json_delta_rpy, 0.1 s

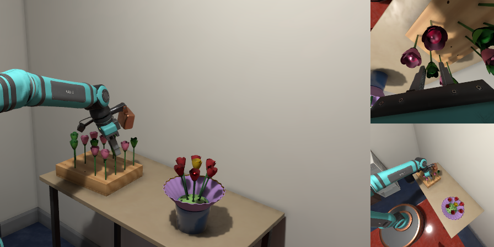R 644 -33 154, 26 -22 -94, 64 77 0, 32. Base. Camera -539 -761 735, 88 34 -32, 38 -93 6

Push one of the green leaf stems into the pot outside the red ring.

{"arm": {"position": {"x": 0.0, "y": 0.0, "z": 10.9}, "grip": 0.26}}
